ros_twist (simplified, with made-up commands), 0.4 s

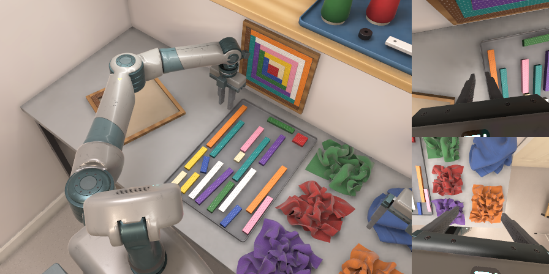R 520 -334 282, 0 0 -100, 0 -100 0, 128. L 704 380 64, -1 0 -100, 9 -100 0, 31. Camera -31 -240 1172, 42 41 -81, 70 -72 -1

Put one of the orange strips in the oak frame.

right_twist: {linear: {x: 0.000, y: -0.001, z: 0.000}, angular: {x: 0.00, y: 0.00, z: 0.00}}
right_gripper: {position: 0.128}
left_twist: {linear: {x: 0.031, y: -0.068, z: -0.022}, angular: {x: -0.01, y: -0.01, z: 0.04}}
left_gripper: {position: 0.031}
